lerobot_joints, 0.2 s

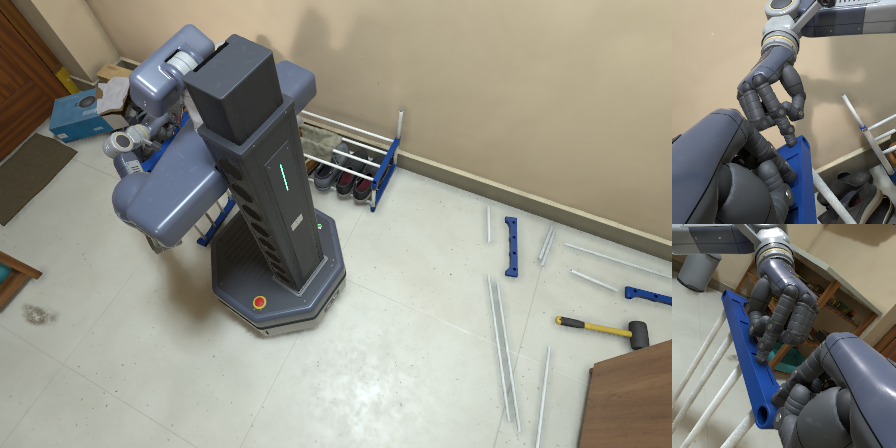R joints 57 37 -42 94 91 -95 -54, 445 -181 581, 8 46 -88, 31 83 46, 0, tips 21 44 80, 17 53 126, 6 44 74, -10 40 67, -22 38 60. L joints -1 30 -23 97 60 -75 -37, 436 -101 581, 5 -48 -88, -22 85 -48, 0, tips 21 -44 81, 16 -54 126, 7 -43 74, -10 -40 66, -23 -39 60. Torso joints 171. Base. Camera -592 334 1586, 31 -37 -88, -82 -56 -5
{"right_j1.pos": 57.0, "right_j2.pos": 36.7, "right_j3.pos": -42.2, "right_j4.pos": 94.2, "right_j5.pos": 91.1, "right_j6.pos": -94.6, "right_j7.pos": -53.9, "right_grip.pos": 0, "right_thumb_x.pos": 21.4, "right_thumb_y.pos": 43.7, "right_thumb_z.pos": 80.3, "right_index_x.pos": 16.8, "right_index_y.pos": 52.7, "right_index_z.pos": 125.9, "right_middle_x.pos": 5.9, "right_middle_y.pos": 43.9, "right_middle_z.pos": 74.4, "right_ring_x.pos": -9.8, "right_ring_y.pos": 39.9, "right_ring_z.pos": 66.6, "right_little_x.pos": -22.1, "right_little_y.pos": 38.3, "right_little_z.pos": 59.8, "left_j1.pos": -0.7, "left_j2.pos": 29.5, "left_j3.pos": -23.3, "left_j4.pos": 97.2, "left_j5.pos": 59.9, "left_j6.pos": -75.3, "left_j7.pos": -36.7, "left_grip.pos": 0, "left_thumb_x.pos": 20.9, "left_thumb_y.pos": -44.1, "left_thumb_z.pos": 80.6, "left_index_x.pos": 16.1, "left_index_y.pos": -54.4, "left_index_z.pos": 126.3, "left_middle_x.pos": 6.6, "left_middle_y.pos": -43.4, "left_middle_z.pos": 74.5, "left_ring_x.pos": -9.8, "left_ring_y.pos": -39.9, "left_ring_z.pos": 65.9, "left_little_x.pos": -22.5, "left_little_y.pos": -38.6, "left_little_z.pos": 59.7, "t1.pos": 170.9, "forward.pos": 0.0, "left.pos": 0.0, "turn_left.pos": 0.0}

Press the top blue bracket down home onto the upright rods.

{"right_j1.pos": 57.5, "right_j2.pos": 36.5, "right_j3.pos": -44.6, "right_j4.pos": 92.8, "right_j5.pos": 89.4, "right_j6.pos": -94.2, "right_j7.pos": -55.1, "right_grip.pos": 0, "right_thumb_x.pos": 21.8, "right_thumb_y.pos": 44.0, "right_thumb_z.pos": 80.3, "right_index_x.pos": 20.8, "right_index_y.pos": 29.7, "right_index_z.pos": 115.9, "right_middle_x.pos": 5.9, "right_middle_y.pos": 43.9, "right_middle_z.pos": 74.4, "right_ring_x.pos": -9.6, "right_ring_y.pos": 39.6, "right_ring_z.pos": 66.6, "right_little_x.pos": -22.1, "right_little_y.pos": 38.3, "right_little_z.pos": 59.7, "left_j1.pos": -1.1, "left_j2.pos": 28.9, "left_j3.pos": -24.2, "left_j4.pos": 94.8, "left_j5.pos": 58.0, "left_j6.pos": -75.7, "left_j7.pos": -37.3, "left_grip.pos": 0, "left_thumb_x.pos": 21.3, "left_thumb_y.pos": -44.2, "left_thumb_z.pos": 81.3, "left_index_x.pos": 23.1, "left_index_y.pos": -25.4, "left_index_z.pos": 113.3, "left_middle_x.pos": 6.6, "left_middle_y.pos": -43.4, "left_middle_z.pos": 74.4, "left_ring_x.pos": -9.8, "left_ring_y.pos": -39.9, "left_ring_z.pos": 66.6, "left_little_x.pos": -22.2, "left_little_y.pos": -38.6, "left_little_z.pos": 59.9, "t1.pos": 167.1, "forward.pos": 0.1, "left.pos": 0.0, "turn_left.pos": 0.0}
